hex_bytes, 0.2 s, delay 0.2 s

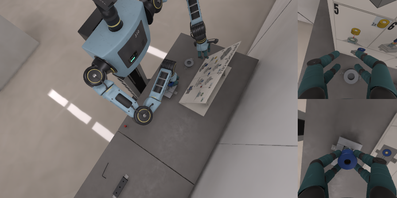R -23 893 398, 0 100 0, 98 0 -19, 26, tips 19 -21 130, 19 21 130, -19 22 130, -19 -21 130. L 220 870 577, 32 94 -11, -31 0 -95, 36, tips 19 26 131, 19 -26 131, -19 -25 131, -19 26 131. Base. Camera 995, -18 94 30, 98 19 0

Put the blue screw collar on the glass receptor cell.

7F77FA801804802CFCE5D800800800800800800800800800800800800800800800800800800AE1800800800800800800800800800800800800800800800
